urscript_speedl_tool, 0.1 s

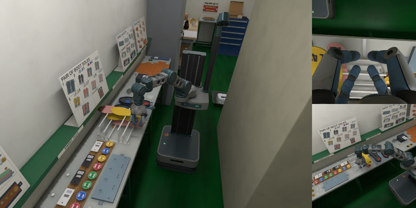R -75 865 1032, 0 100 0, -80 0 -60, 29, tips 0 -24 158, 24 0 158, 0 24 157, -24 0 158. Base. Camera 1855, 3 56 83, 100 -5 0

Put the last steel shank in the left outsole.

speedl(in_tool([0.000, 0.000, 0.090, 0.00, 0.00, 0.00]), a=5)
rq_move(207)
set_thumb([0.000, 0.000, 0.000])
set_index([0.000, 0.000, 0.000])
set_middle([0.000, 0.000, 0.000])
set_ring([0.000, 0.000, 0.000])
set_base([0.000, 0.000, 0.00])
